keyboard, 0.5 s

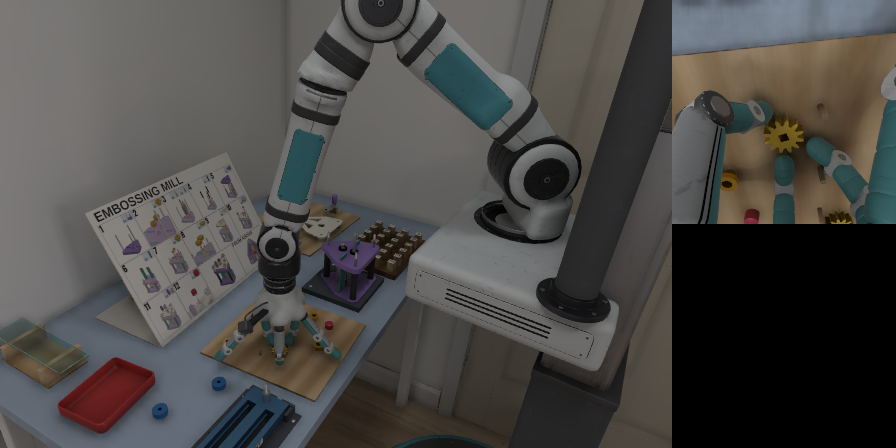R -78 663 726, 0 100 0, -8 0 100, 42, tips 0 -29 147, 112 -37 130, 17 23 147, -17 23 147, -110 -36 132. Base. Camera 686, 2 46 89, 100 -5 0

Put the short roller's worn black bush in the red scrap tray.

> r40 x2 thumb 0 1 0 little -1 0 -1
